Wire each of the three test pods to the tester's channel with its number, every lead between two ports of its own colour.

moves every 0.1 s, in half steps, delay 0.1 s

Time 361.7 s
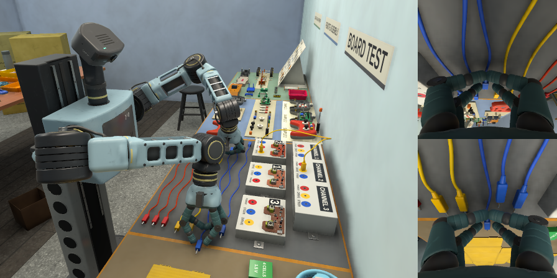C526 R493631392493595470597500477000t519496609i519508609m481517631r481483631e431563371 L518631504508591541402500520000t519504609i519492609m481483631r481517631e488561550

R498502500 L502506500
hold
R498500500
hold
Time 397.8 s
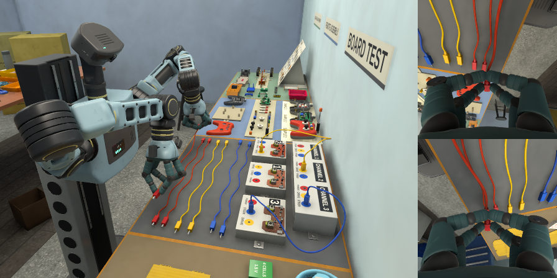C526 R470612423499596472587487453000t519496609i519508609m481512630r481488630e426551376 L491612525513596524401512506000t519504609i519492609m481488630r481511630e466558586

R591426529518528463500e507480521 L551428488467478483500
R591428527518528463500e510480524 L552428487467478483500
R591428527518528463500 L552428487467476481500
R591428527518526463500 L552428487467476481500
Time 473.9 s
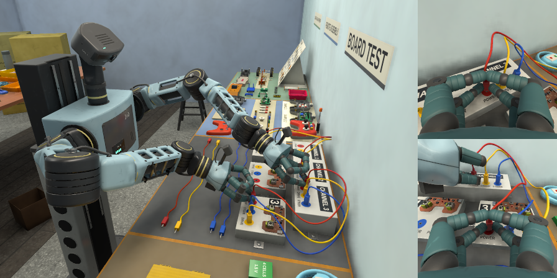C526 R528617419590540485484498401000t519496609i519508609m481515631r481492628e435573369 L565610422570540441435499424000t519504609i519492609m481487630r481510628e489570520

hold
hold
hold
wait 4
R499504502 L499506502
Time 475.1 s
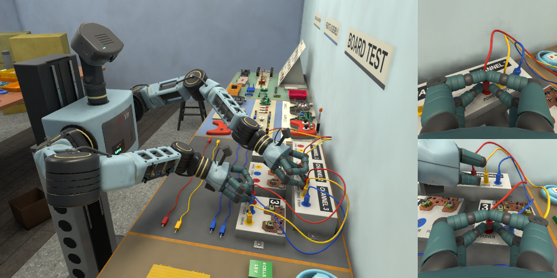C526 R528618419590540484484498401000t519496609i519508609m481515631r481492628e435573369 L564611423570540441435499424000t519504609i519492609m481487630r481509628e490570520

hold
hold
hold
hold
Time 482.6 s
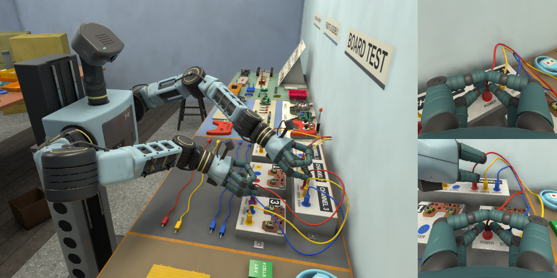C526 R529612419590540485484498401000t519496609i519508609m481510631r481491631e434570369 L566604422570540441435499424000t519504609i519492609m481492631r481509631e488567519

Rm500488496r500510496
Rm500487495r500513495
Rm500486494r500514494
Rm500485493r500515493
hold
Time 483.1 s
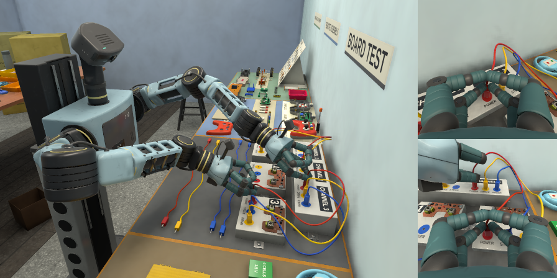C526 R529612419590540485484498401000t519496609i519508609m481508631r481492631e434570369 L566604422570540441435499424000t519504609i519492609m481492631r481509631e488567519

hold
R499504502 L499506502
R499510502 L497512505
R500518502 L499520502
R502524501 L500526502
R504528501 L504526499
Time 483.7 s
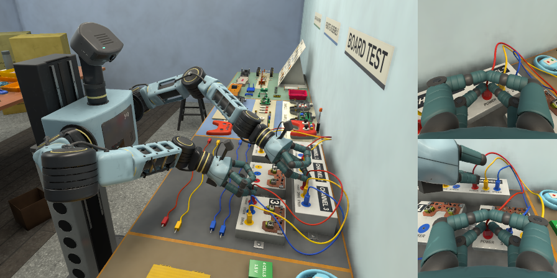C526 R529614419591539484484498401000t519496609i519508609m481509631r481492630e434571369 L565606422570540441435499424000t519504609i519492609m481492631r481509631e489569519

R504524501 L504526499m500505497r500495497
Rm500493497r500506498 L505524497m500508495r500491495
R506524501m500489494r500509496 Lm500510495r500488494
R506522501m500485493r500511495 Lm500513494r500485493
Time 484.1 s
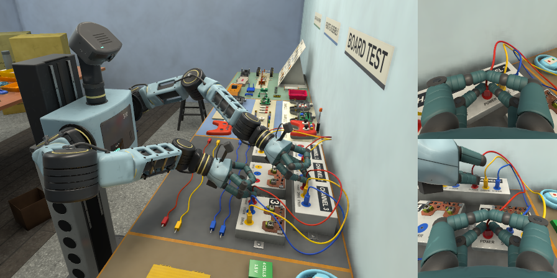C526 R529614419591538484484498401000t519496609i519508609m481510631r481492630e435572370 L565607422570539440435500424000t519504609i519492609m481491630r481509630e489570519

R506518499m500485493r500514494 L506518499m500514493r500486493
R502512500 L504510499
R498504500 L500504502e496490501
R498502500 L499502502
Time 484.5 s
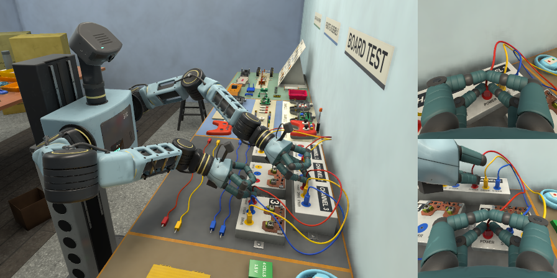C526 R529614419591539484484498401000t519496609i519508609m481510630r481493630e435572370 L565607422570539440435499424000t519504609i519492609m481491630r481508630e489570519

hold
hold
R497504503
hold
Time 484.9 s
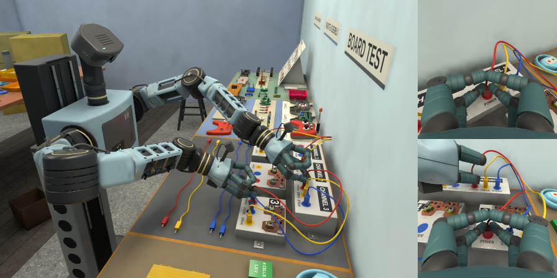C526 R529614419591540485484498401000t519496609i519508609m481510631r481493630e434572369 L565607422570540441435499424000t519504609i519492609m481491630r481509630e488568519

hold
Lm500494499r500506499
hold
Lm500494499r500506499
Lm500494498r500506498
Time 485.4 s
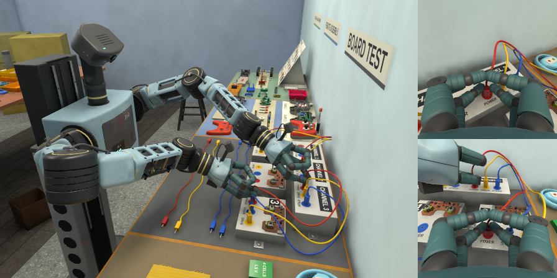C526 R529614419591539484484498401000t519496609i519508609m481510631r481493630e434572369 L565607422570540441435499424000t519504609i519492609m481487629r481513629e488568519

Lm500494500r500506500
L499498502m500497502r500503502
Lr500501503
Lm500501502r500499502
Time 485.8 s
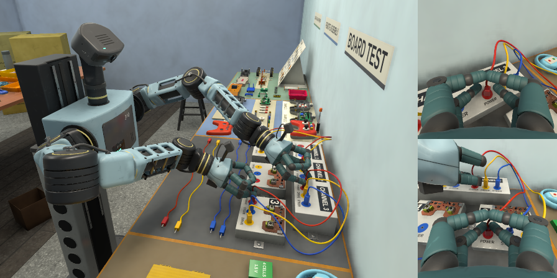C526 R529614419591539484484498401000t519496609i519508609m481510631r481493630e434572369 L565607422570540441435499424000t519504609i519492609m481482630r481518630e488568519

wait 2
Rm500508500r500493499
Rm500507499
hold
Rm500507499r500493499
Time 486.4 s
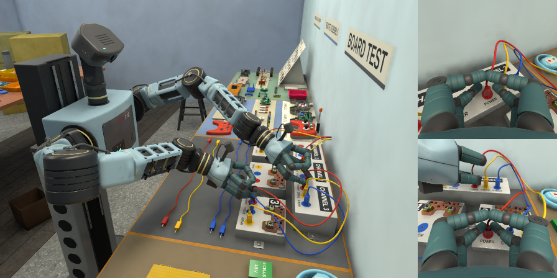C526 R529614419590540485484498401000t519496609i519508609m481514630r481489630e434572369 L565607422570540441435499424000t519504609i519492609m481483631r481517631e488568519

Rm500502500r500494501
Rm500500501r500497501
Rr500499502
hold
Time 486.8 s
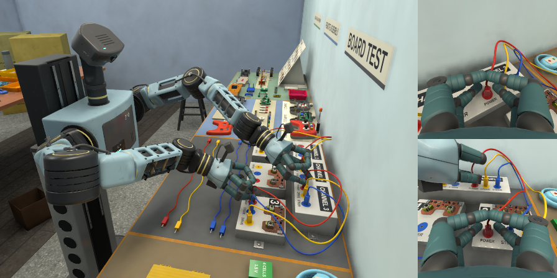C526 R529615419590540485484498401000t519496609i519508609m481517631r481483630e434572369 L565607422570540441435499424000t519504609i519492609m481483631r481517631e488568519

hold
R488492503 L490492509
R479484505 L481486517
R466474506 L472476529500498500500
R462464505501500504500e476480494 L467470541500498502500
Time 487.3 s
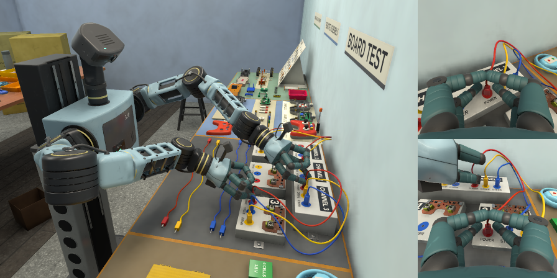C526 R527613419590540485484498401000t519496609i519508609m481517631r481483631e432571368 L564606424570540441436499424000t519504609i519492609m481483631r481517631e488566523

R463458501502500508500 L466468554501496506500
R468454495502500510500 L467468566504496507500
R471446491503502514500 L467466584507492511500
R474440486503502520500 L467462601507490513500e472444579
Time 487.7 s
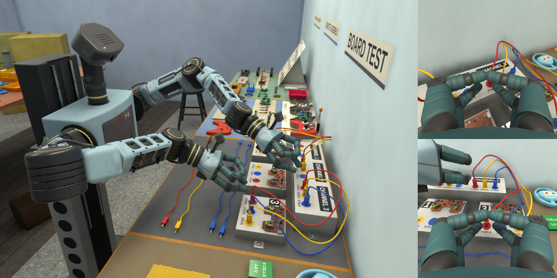C526 R521607419589544485484499401000t519496609i519508609m481517631r481483631e426567367 L558600433570542443437499422000t519504609i519492609m481483631r481517631e487558533

R471440480504502524500 L464464616510488516500
R470450476504500524500 L462468624511488518500
R471466474505500521500 L463480626511486518500
R474484476505500519500 L465492628511486518500
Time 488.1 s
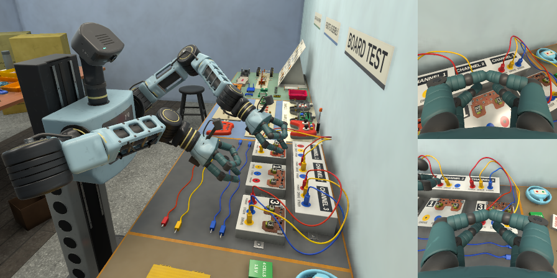C526 R516597415582555486484499401000t519496609i519508609m481517631r481483631e420565365 L552595452570551450443498418000t519504609i519492609m481483631r481517631e481550550

R478498478504500516500 L467508627511486518500e475508601
R479506480503500514500 L467518629511486520500
R481512480501502514500 L467524629511486520500
R479516480501502514500 L467526627511488518500e474540597
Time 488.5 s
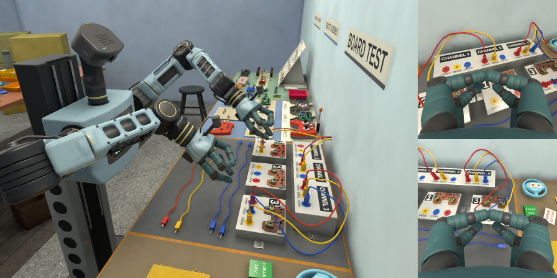C526 R512597411577563487484500401000t519496609i519508609m481517631r481483631e416566363 L547596474568560459450497413000t519504609i519492609m481483631r481517631e476551567

R478522478501502514500 L467528627511488518500e469548594
R478524478503500512500e482510492 L469528627511486518500e469560592
R480526478503500512500 L469528627512486518500e465562585
R481524480503500512500 L469528627512486518500
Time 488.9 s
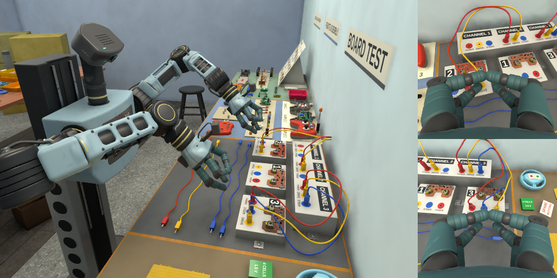C526 R509601408572568487483499401000t519496609i519508609m481517631r481483631e414568362 L542600493565568466456497410000t519504609i519492609m481483631r481517631e471558580

R483526479501500512500 L469532627512486518500
R485528481501502514500 L472536622511486518500e458572564
R491542480504502517500 L483546601511488518500
R499554478505502519500 L497552573510488516500
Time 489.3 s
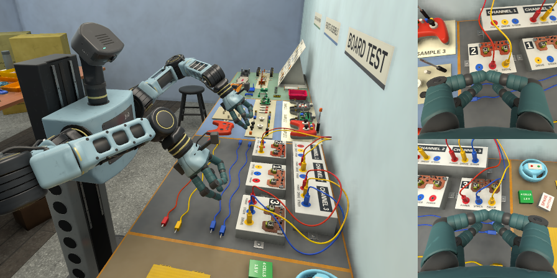C526 R506606404566574488483500401000t519496609i519508609m481517631r481483631e411570361 L537606517560576476464499407000t519504609i519492609m481483631r481517631e462573596

R506554482505500519500 L507548539510490514500
R511542487502500516500 L510540514
R507524494 L507524502
hold
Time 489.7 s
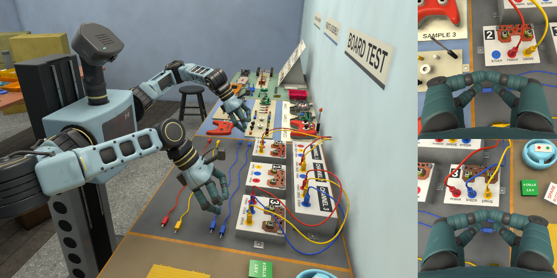C526 R507614401558581490483500401000t519496609i519508609m481517631r481483631e413572361 L537614524555581482468500405000t519504609i519492609m481483631r481517631e463575596

R498502500
hold
hold
hold
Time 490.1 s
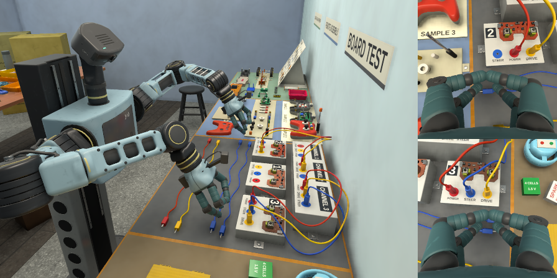C526 R507616401557582490483500401000t519496609i519508609m481517631r481483631e414571361 L538615524555582483469501405000t519504609i519492609m481483631r481517631e463575596

hold
hold
R498498499 L500498498
hold
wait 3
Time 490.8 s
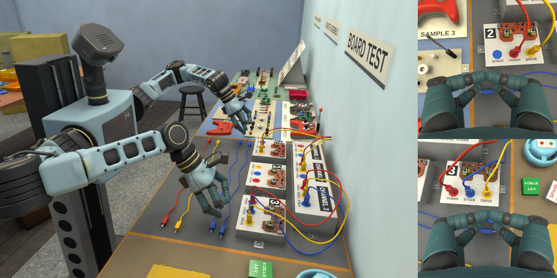C526 R507615401557582490483500401000t519496609i519508609m481517631r481483631e414572361 L538615524555582483469501405000t519504609i519492609m481483631r481517631e463574596

R498508500500504500500 L496508501
R496518501500508500500 L496518499500502500500
R496530501500512500500 L494530499500504500500
R494538501500514500500 L494538501500506500500
R496540501 L496540501
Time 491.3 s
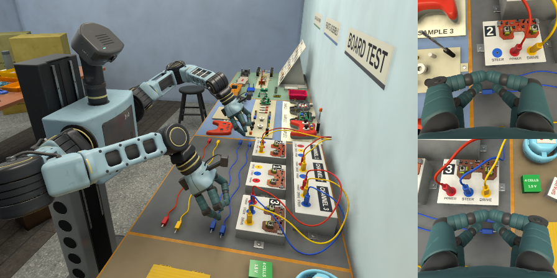C526 R507619401556582487478500402000t519496609i519508609m481517631r481483631e415572361 L538619524555582482468501405000t519504609i519492609m481483631r481517631e463576596

R496538501 L498538500
R498534499 L496534499
R492532500 L492532502
R477522506e491506496 L477522506
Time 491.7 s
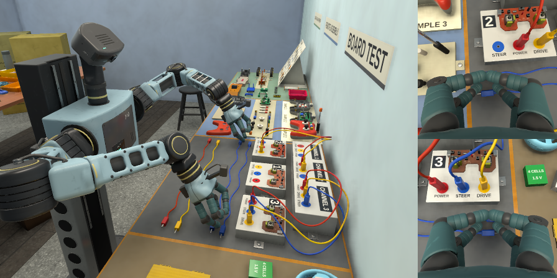C526 R507626401555582485475500403000t519496609i519508609m481517631r481483631e416574361 L537625524554582481466501406000t519504609i519492609m481483631r481517631e463578597

R459510510m500500501e478504493 L459510510e478532520
R455494511 L453494511e474534521
R457482510 L457482510
R475474506 L475474506
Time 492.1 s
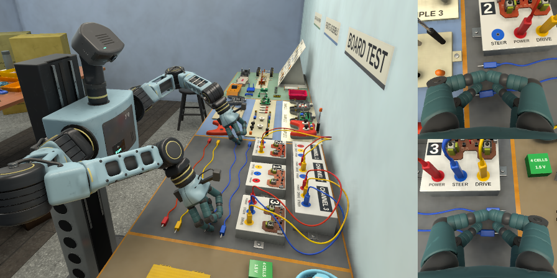C526 R501627402556582485475500403000t519496609i519508609m481517631r481483631e412575360 L531627525555582481466501406000t519504609i519492609m481483631r481517631e459583600

R490472502 L490472500
R500480500 L500478500
L500488500
hold
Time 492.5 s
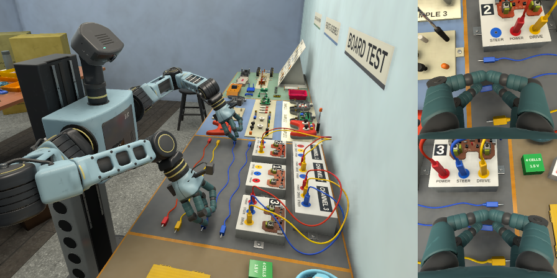C526 R499623403556582485475500403000t519496609i519508609m481517632r481483631e411574360 L530623526554582481466501406000t519504609i519492609m481483631r481517631e459583600

hold
hold
R498498500500498500500 L498498500502504501500
R498498500497494505500 L500498500505508503500
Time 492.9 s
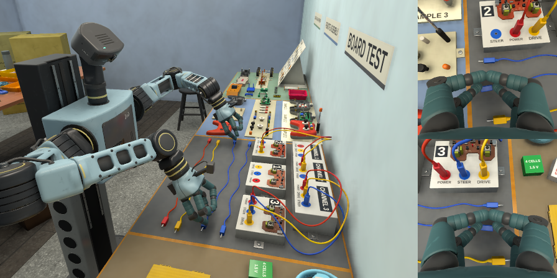C526 R499623403555582485475500403000t519496609i519508609m481517632r481483631e411574360 L530623526554582481466501406000t519504609i519492609m481483631r481517631e459583600

R500496500494486510500 L500496498508512506500
R500494500493478514500 L500494498512518507500
R500492502490472517500 L500492498517524510500
R500490502488468519500 L500490498521528511500
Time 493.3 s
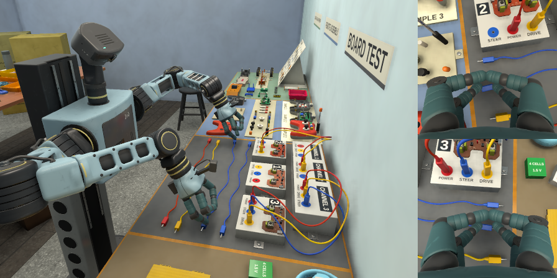C526 R499622403551585488486494401000t519496609i519508609m481517632r481483631e412573360 L530622525549585482457505410000t519504609i519492609m481483631r481517631e460581599

R500490502487464522500 L500490498522530513500
R500490502485462524500 L500490498522532513500
R501492504485462524500 L500490498522532513500
R499492504485462524500 L498492499524532513500
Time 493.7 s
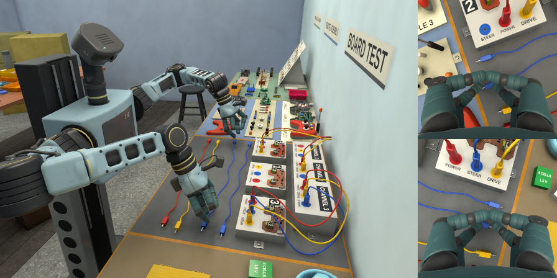C526 R499621403541591490509485402000t519496609i519508609m481517632r481483631e416570362 L530621525539591485440513421000t519504609i519492609m481483631r481517631e464577596

R499492504485464524500e527476516 L498492499524532513500
R499492502485464524500 L498492499524532513500
R499492502487464524500 L498492499522532513500e522470472
R497492503487462524500 L498492499522530513500e522472472
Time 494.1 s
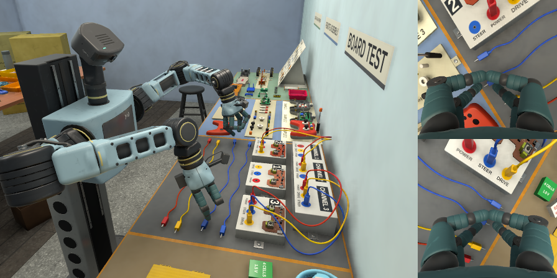C526 R499620404531595490530481407000t519496609i519508609m481517632r481483631e419568364 L529620525530595491427517434000t519504609i519492609m481483631r481517631e468575593

R497492503487462524500 L496492499522530513500
R497492503485462524500 L496492499524532513500
R497494503485464524500 L496492501524532513500
R494494501485464524500 L496492501524532513500
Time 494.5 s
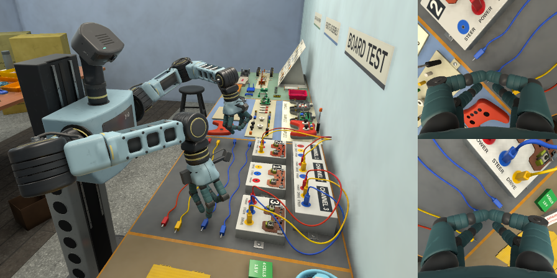C526 R499619404518598488556479419000t519496609i519508609m481517632r481483631e425565367 L529619525521598500413518454000t519504609i519492609m481483631r481517631e472569587

R494494501485464524500 L496494501524532513500
R494494501485462524500 L494494501524532513500
R494496501485462524500 L494496501524532515500
R492498500485462522500 L495496503524532515500
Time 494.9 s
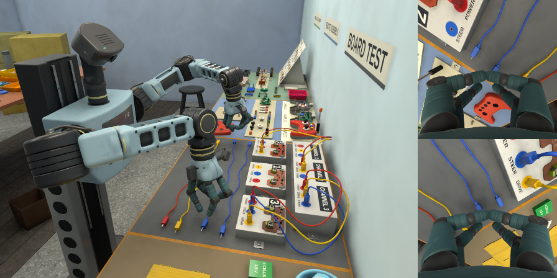C526 R498618404507598482575483436000t519496609i519508609m481517632r481483631e430563371 L528618526514598511405516474000t519504609i519492609m481483631r481517631e476567582

R491498498485464522500 L495498505524534515500
R489498497487464524500e522488522 L494500508524534515500
R489500497487464524500 L494502510524534515500e514486472
R489502497487464524500 L494502510524534515500
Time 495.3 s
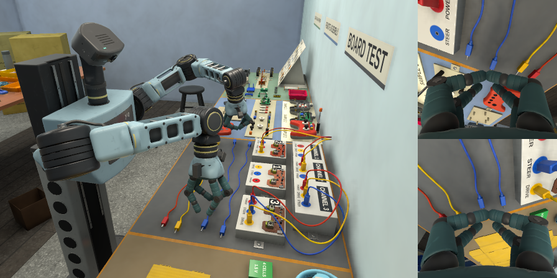C526 R496618404498597475589490455000t519496609i519508609m481517632r481483631e434561374 L527618527508597523401509496000t519504609i519492609m481483631r481517631e478565577

R490502494487466522500 L494502510524532513500
R491502496488470519500 L494502508521528511500
R493502496491478514500 L496502507516520508500
R493502498494486510500 L495500505510514506500
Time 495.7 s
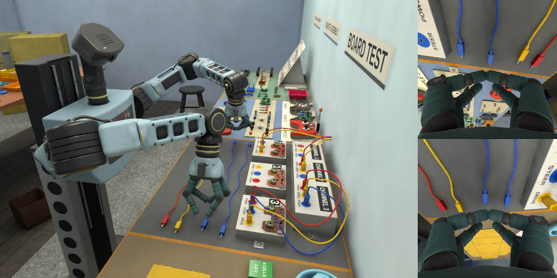C526 R495618403493594467596498473000t519496609i519508609m481517632r481483631e436560376 L527618529506594534401502513000t519504609i519492609m481483631r481517631e480564574

R496500499497492505500 L497500503505508503500
hold
hold
hold
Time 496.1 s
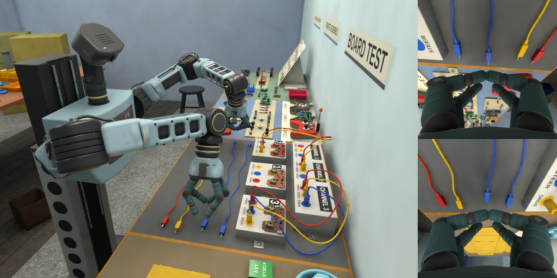C526 R494619402492593466597500476000t519496609i519508609m481517632r481483631e437560377 L527618529506593536401500517000t519504609i519492609m481483631r481517631e480564573

R499506506500504500500 L496506493500498500500
R503514512500510500500 L495512487500496500500
R508524523500518500500 L492524475500492500500
R509530531500524498500 L490530467500488500500
R509532531500524498500 L490534467500488500500
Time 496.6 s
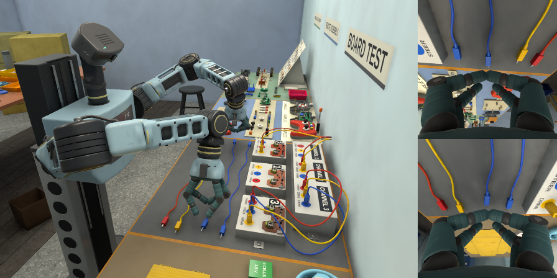C526 R495621405489593466595500470000t519496609i519508609m481517632r481483631e440561379 L526621527505593536401500514000t519504609i519492609m481483631r481517631e482564570

R507532527500520500500 L489532472500490500500
R503528520500514500500 L491528480500492498500
R501528514500510500500 L492526485
R499526506 L496526493
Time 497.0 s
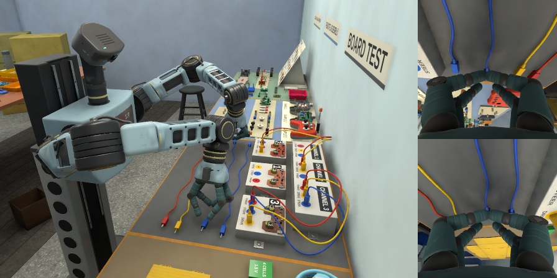C526 R497627409485593467591500459000t519496609i519508609m481517632r481483631e444563382 L524627522503593537400500508000t519504609i519492609m481483631r481517631e485565567

R497526503 L495526497
R493518504 L492520502
R489510505 L486510503
R485504506 L484502504
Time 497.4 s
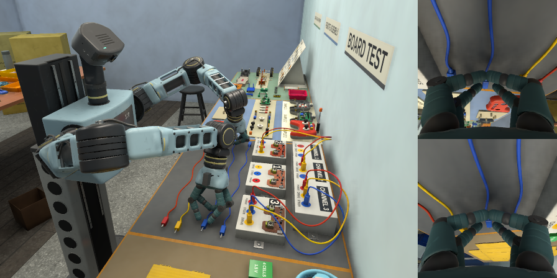C526 R496631410485593467591500457000t519496609i519508609m481517632r481483631e445564382 L524631521503593536400500508000t519504609i519492609m481483631r481517631e485567568

R484502504 L484500502
R490504502 L492504502
R498506499 L500506500
L504506499
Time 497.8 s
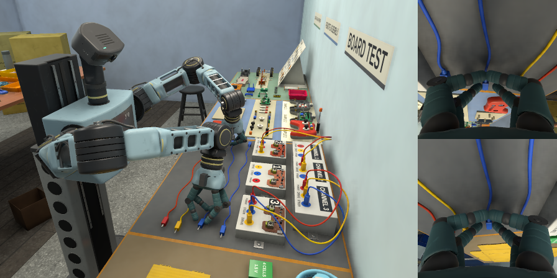C526 R494632411485593467591500458000t519496609i519508609m481517632r481483631e445565381 L522632522503593536400501508000t519504609i519492609m481483631r481517631e485567568

R502502500
Rm500500499
Rm500501499
Rm500502499
Rm500501500 Lr500499501
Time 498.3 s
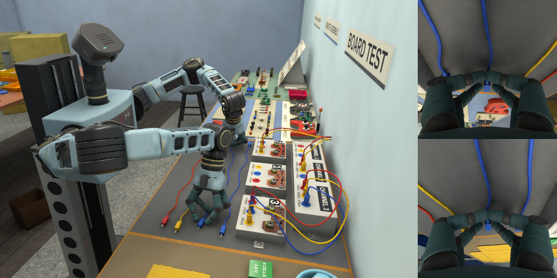C526 R495632411485593467591500458000t519496609i519508609m481517630r481483631e445565381 L523632521503593536400500508000t519504609i519492609m481483631r481517631e485567568

Rr500501500 Lm500513496r500501501
Lm500515494r500497500
Lm500515494r500485494
Lm500514493
Lm500514492
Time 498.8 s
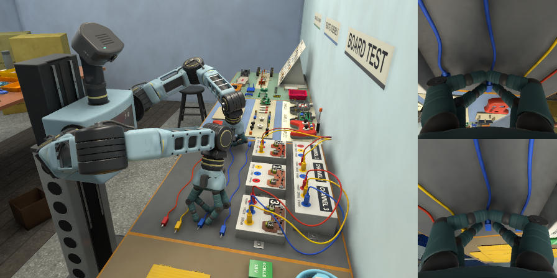C526 R495632411485593467591500458000t519496609i519508609m481517631r481483631e445565381 L523632521503593536400500508000t519504609i519492609m481492628r481516631e485567568

hold
hold
Lm500513493
hold
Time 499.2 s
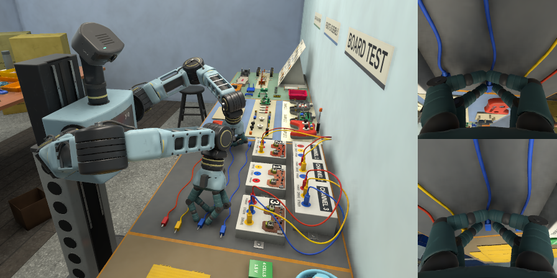C526 R495632411485593467591500458000t519496609i519508609m481517631r481483631e445565381 L523632521503593536400500508000t519504609i519492609m481493627r481516631e485567568

hold
Rm500487496
Rm500485494r500503500
Rm500485494r500515494
Rm500486493
Rm500486492
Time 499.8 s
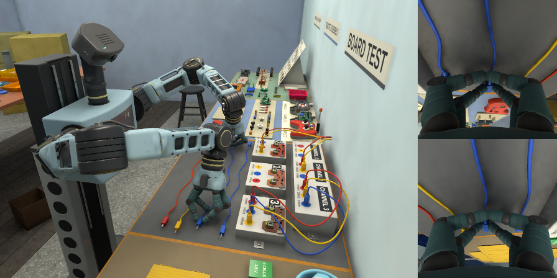C526 R495632411485593467591500458000t519496609i519508609m481508628r481484631e445565381 L523632521503593536400500508000t519504609i519492609m481493627r481516631e485567568

hold
Rm500486493
Rm500487493
hold
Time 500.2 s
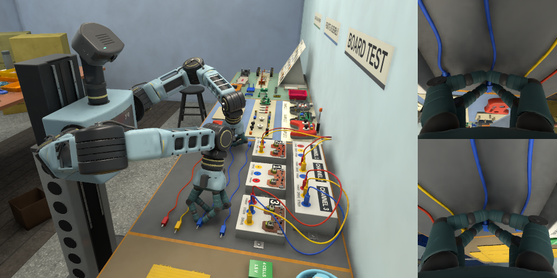C526 R495632411485593467591500458000t519496609i519508609m481507627r481485631e445565381 L523632521503593536400500508000t519504609i519492609m481493627r481516631e485567568

hold
R498486500 L498486499
R499472502 L498472499498498500500e495484495
R506452507503502495500 L501448496493494498500
R515436511506506490500e492476508 L504432493488490493500
R529426518512510483500e490474509 L510422491478486487500
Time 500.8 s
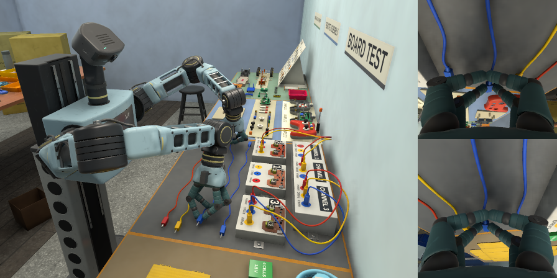C526 R496627411486594468590499457000t519496609i519508609m481507627r481485631e444562381 L523627521503594534400501506000t519504609i519492609m481493627r481516631e483564569

R540422521517514477500e492476508 L515422492473482482500
R549422523520518473500e494480508 L519424493469478481500
R553422524522520470500 L519426495466476479500
R555426524523520468500 L519428495464476480500
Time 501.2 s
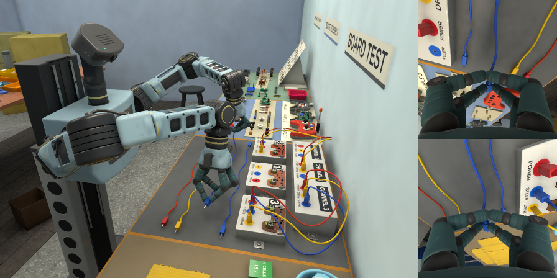C526 R503614415496598479586492449000t519496609i519508609m481507627r481485631e442558383 L526614519510598520401511494000t519504609i519492609m481493627r481516631e479562574

R553428524523518468500 L519428495464478480500
R551430523523518468500 L519430495464478480500
R550432521521518468500 L519430495464476478500
R550432521521518468500 L519432495464476478500
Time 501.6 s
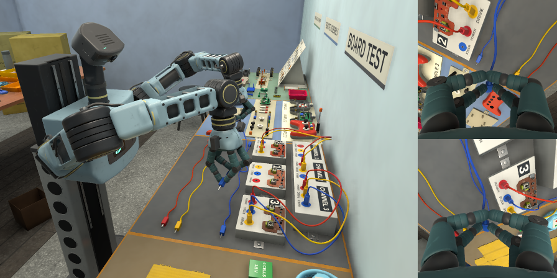C526 R513602419513599492577485438000t519496609i519508609m481507627r481485631e441557383 L530602518520598501405520477000t519504609i519492609m481493627r481516631e475562580

R550432521521518468500 L518432498464476478500
R550432521523518468500 L518434498464476480500
R552432520523520468500 L517436496464476480500
R555436522525520467500 L519442495466476479500
